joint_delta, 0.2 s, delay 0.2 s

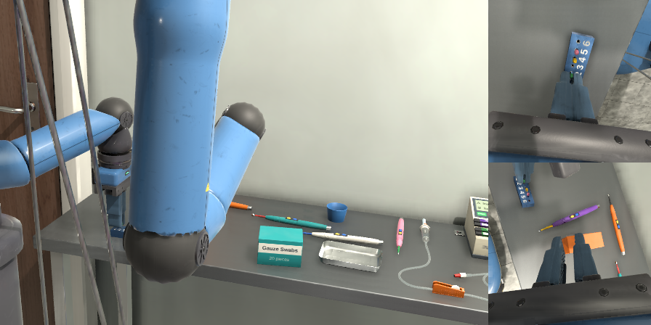R joints 1 -17 127 32 -79 91, 425 -107 134, 47 51 -72, 87 -14 47, 16. L joints -24 2 101 0 -103 116, 416 67 32, 0 0 -100, -100 -3 0, 3. Torso joints 738. Camera -554 -448 533, 92 23 -32, 26 -96 5

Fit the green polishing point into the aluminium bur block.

R500500500500500500500 L500500496500504500510
